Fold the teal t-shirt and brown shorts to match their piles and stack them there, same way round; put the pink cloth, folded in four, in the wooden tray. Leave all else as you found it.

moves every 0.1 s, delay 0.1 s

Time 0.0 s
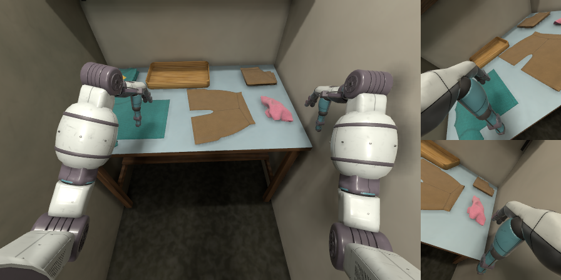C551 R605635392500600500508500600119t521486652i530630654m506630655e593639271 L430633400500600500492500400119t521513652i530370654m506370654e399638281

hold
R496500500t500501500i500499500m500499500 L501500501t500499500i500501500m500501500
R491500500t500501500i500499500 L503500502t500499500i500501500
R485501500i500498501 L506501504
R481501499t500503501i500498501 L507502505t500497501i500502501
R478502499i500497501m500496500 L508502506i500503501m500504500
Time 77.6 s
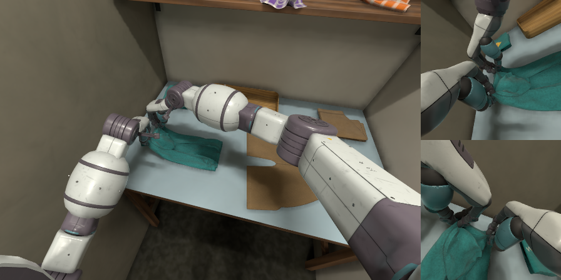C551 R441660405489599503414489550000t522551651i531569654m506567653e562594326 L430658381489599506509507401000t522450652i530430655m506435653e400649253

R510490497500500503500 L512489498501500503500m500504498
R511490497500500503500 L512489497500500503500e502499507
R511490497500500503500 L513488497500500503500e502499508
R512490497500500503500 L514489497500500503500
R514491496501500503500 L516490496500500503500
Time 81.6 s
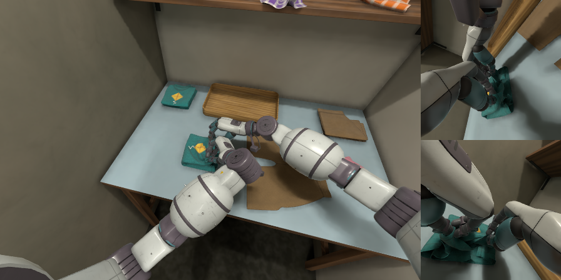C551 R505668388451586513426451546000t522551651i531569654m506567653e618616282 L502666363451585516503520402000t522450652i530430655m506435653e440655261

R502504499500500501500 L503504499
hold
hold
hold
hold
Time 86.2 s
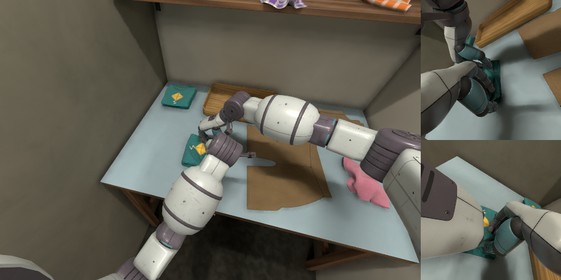C551 R503670385509599496410510542028t521534653i530582655m506582654e611591309 L505669353489599490519492402028t521466653i530418655m506417655e449658250

R532501492 L518499481m500501500
R531502492 L511493484e505500495
R527502493 L506484487e503500500
R525501494 L501479492500501499500e502499503
R524501494 L499480495500503498500e499499503
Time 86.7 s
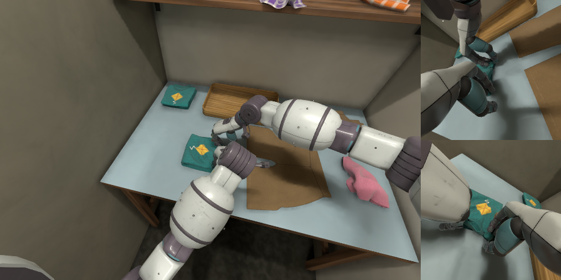C551 R518671381509600496410510542028t521534653i530582655m506582654e622590301 L511665345489599491519493402027t521466653i530418655m506418655e451658248

R522494496 L496481498501506498500
R519487498 L493484499501508498500
R514482501500501500500 L489486501502508497500
R509480503500502500500 L486487502502508497500
R506482506500505501500e508490499 L483489502501508497500
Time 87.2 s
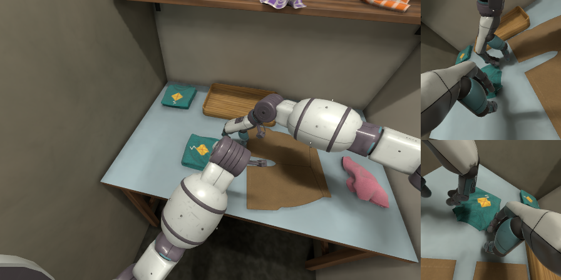C551 R528666380509600496410510542028t521534653i530582655m506582654e628587297 L508657345492599494508495400027t521466653i530418655m506418655e446658249

R504484508501507502500e507492498 L481491503501508497500e468498508
R502486509502508503500e505495497 L481492504502507497500e457495514
R502486511502508503500 L479492505502506498500e454492515
R503488511501508503500 L478494505501506498500e463493508
R503490511501507502500 L479495505501506497500e472495501
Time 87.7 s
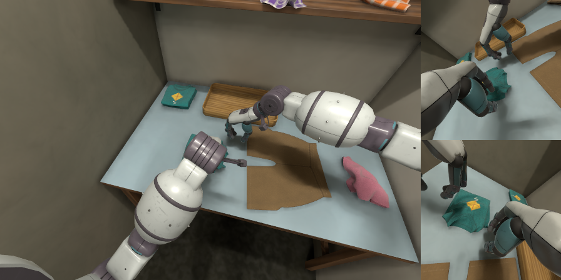C551 R530658384505600498415505553028t521534653i530582655m506582654e631583296 L499651346496600498494498400027t521466653i530418655m506418655e429656253

R503491510502506502500 L480497504501505497500e477496497
R502492510502505502500 L481498504501504498500e479496496
R502492509501505502500 L483497504501504499500
R501493508501504501500 L485498504500503499500
R500498505501502501500 L491501502
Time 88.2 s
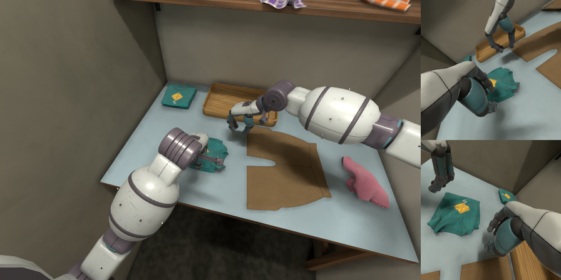C551 R531652390500600499422501563028t521534653i530582655m506582654e632582296 L488649349499600500484500401027t521466653i530418655m506418655e414654253

hold
R501500500
hold
hold
L500500500
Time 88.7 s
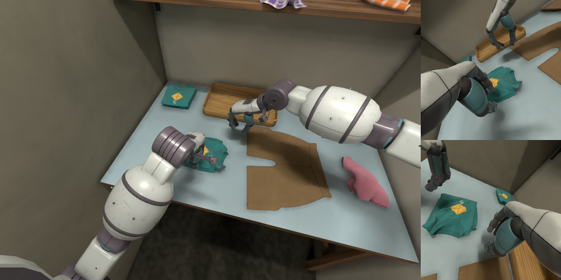C551 R531652391500600500423500564028t521534653i530582655m506582654e632582296 L487649349500600500483500401027t521466653i530418655m506418655e414654252

L500500501500502500500t500502500i500498500m500498500
L500500504500504500500
L499501506500506500500t500503500i500497500m500497500
L499501507500508499500t500503500m500497500
L500501508501509499500i500498500
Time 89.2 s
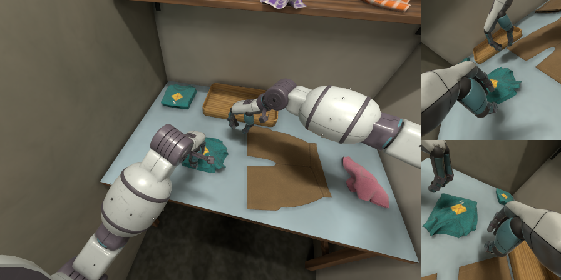C551 R531652391500600500423500564028t521534653i530582655m506582654e632582296 L487650351500600500477500403032t521468653i530416655m506416655e412653254

L499502510501510500500t501504500i500496500m500496500
L499503510500511500500t501502500i500498500m500498500
L499503511500512500500t500505500i500495500m500495500
L499503512500513499500t500502500i500498500m500498500
L500503512500514499500t500505500i500495500m500495500
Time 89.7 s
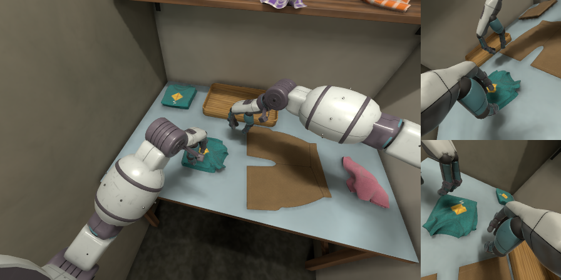C551 R531652391500600500423500564028t521534653i530582655m506582654e632582296 L486651356499600500457500410042t521473653i530411655m506411655e406650259

L500504511500515499500t500502500i500499500m500499500
L500504512500515499500t500505500i500496500m500496500
L500505512500515500500t500502500i500499500m500499500
L501505512500516500500t500505500i500495500m500495500
L502506512500517499500t500502500i500498500m500498500
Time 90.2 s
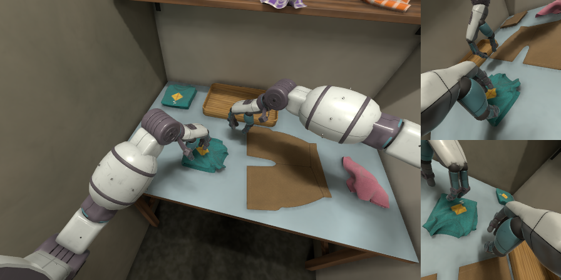C551 R531652391500600500423500564028t521534653i530582655m506582654e632582296 L487653363499600501434500425050t521477653i530407655m506407655e399644266

L501506512500517499500t500505500i500495500m500495500
L502506511499517499500t500502500i500499500m500499500
L503506512499517499500t500505500i500496500m500496500
L503507512500516500500t500502500i500498500m500499500
L503507512500516500500t500505500i500495500m500495500
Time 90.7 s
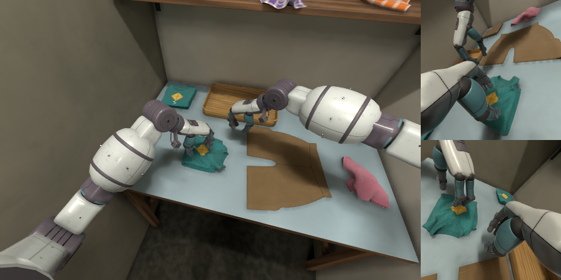C551 R531652391500600500423500564028t521534653i530582655m506582654e632582296 L488657370499600500412500452061t521483653i530401655m506401655e396638278

L504506511500516499500t500501500i500498500m500498500
L503506511500516499500t500504500i500496500m500495500
L503507510500516500500t501502500i500499500m500499500
L503508509500515500500t501505500i500495500m500495500
L503509507499514500500t500502500i500498500m500499500
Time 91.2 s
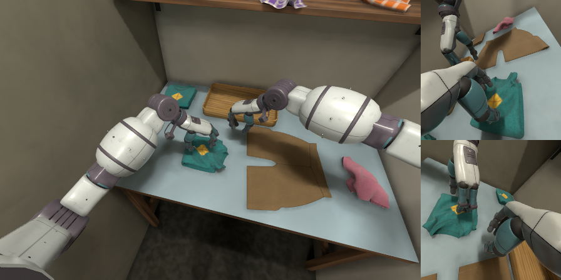C551 R531652391500600500423500564028t521534653i530582655m506582654e632582296 L490660375500600501402500480069t521487653i530397655m506397655e397633287

L502510505499513500500t500505500i500495500m500495500
L501509504500512500500t500502500i499499500m500499500
L500511502500509500500t500505500i499495500m500495500
L500514501500506500500t500507500i500493500m500493500
L501516500
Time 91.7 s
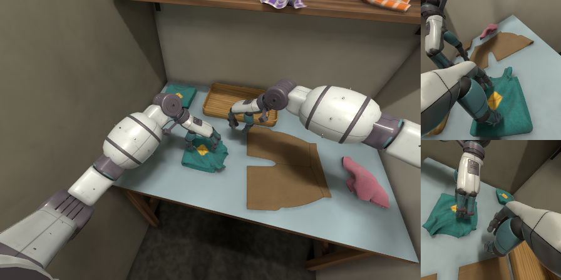C551 R531652391500600500423500564028t521534653i530582655m506582654e632582296 L491667377500600500400500499082t521493653i530391655m506391655e400631292

L501517500
L500517500
L499512500
L500506500
hold
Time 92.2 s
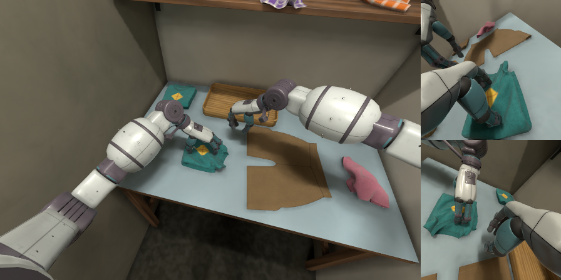C551 R531652391500600500423500564028t521534653i530582655m506582654e632582296 L491673377500600500400500499090t521497653i530387655m506387655e401633291

hold
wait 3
L500501500
L500502500
L500503500
L500503500
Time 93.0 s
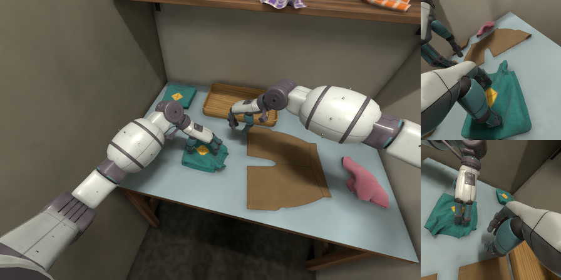C551 R531652391500600500423500564028t521534653i530582655m506582654e632582296 L491674377500600500400500499090t521497653i530387655m506387655e401633290

L500503500
L500503500
hold
hold
L500502500i499500500
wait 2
L499502500500498500500i500499499
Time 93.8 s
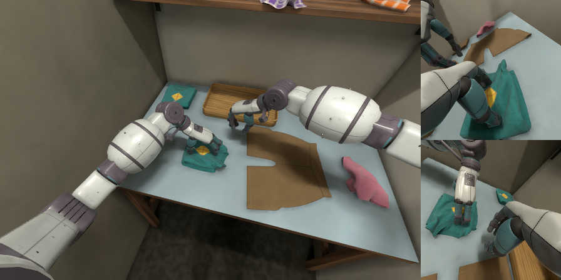C551 R531652391500600500423500564028t521534653i530582655m506582654e632583296 L491675377500600500400500499090t521497653i529387655m506387655e401633290

L499502500500496500500
L499502501500494501500m500499499
L498501502500493501500t501500500
L498501502500491500500m500499500
L498501501500490500500
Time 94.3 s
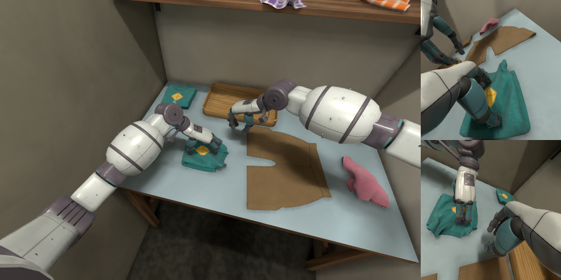C551 R531652391500600500423500564028t521534653i530582655m506582654e632583296 L490675377500600500400500490091t521497653i530386654m506386654e400635287

L497501501500489501500i500501501m500500501
L497501501500489501500e501506489
L498502502500489500500
L498502502500489500500t501500500m500502500
L497502502500489501500
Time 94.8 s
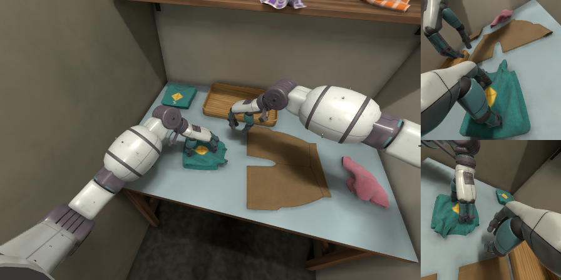C551 R531652391500600500423499564028t521534653i530582655m506582654e632583296 L489675378501600500404501472091t521497653i530387655m506386654e400638283

L497502501500490501500i500501500
L498502501500491501500
L498501501500491501500
L498501502500492501500m499501501
L498502501500494500500t501501500
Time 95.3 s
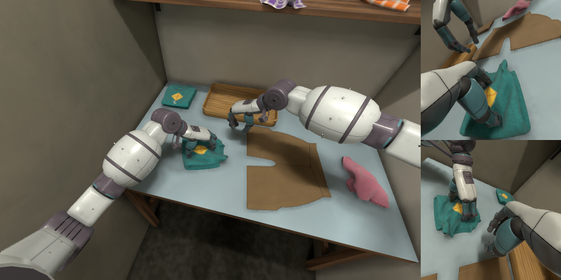C551 R531652391500600500423500564028t521534653i530582655m506582654e632583296 L489675378500600500410500456090t521497653i530387655m506387654e400640279

hold
Lm499501500
L499502501
hold
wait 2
Li500499500
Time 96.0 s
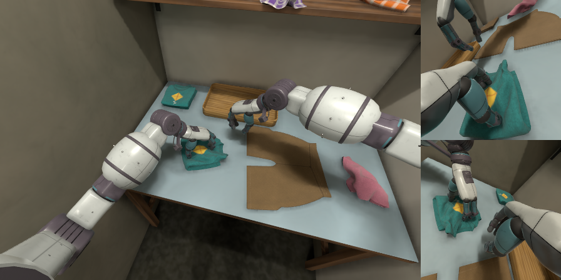C551 R531652391500600500423500564028t521534653i530582655m506582654e632583296 L488675378501600500412501453090t522497653i530387655m506387655e400640278

L499502501500499501500
L498502502500498501500
L497502502500496501500
L496502503500494501500m499500500
L496502504500494501500
L495502505500493501500i499500500
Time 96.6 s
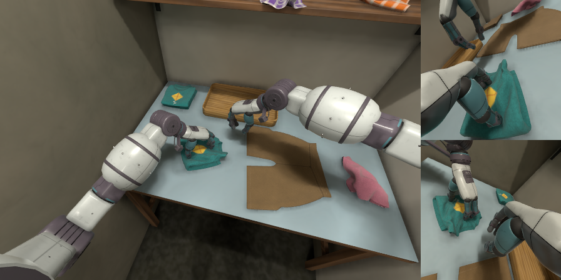C551 R531652391500600500423499564028t521534653i530582655m506582654e632582296 L487675379500600501415501448090t522497653i530387655m505387654e400640277

L495501506499492500500
L495502506499491500500
L495502506500491501500m501500500
L494502506500490501500t499500500
L494502506500489501500
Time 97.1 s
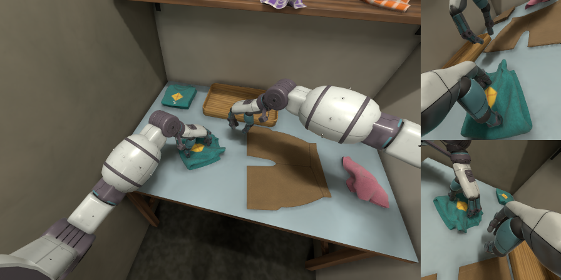C551 R531652391500600500423499564028t521534653i530582655m506582654e632582296 L485675382501600500424501435090t522498653i529386655m506387654e402642275

L493502507500489501500i500501500
L493502507500489501500t499500501
L493502507500488501500
L493502507500488501500m499500501
L493501508500488501500t500501500i500501500
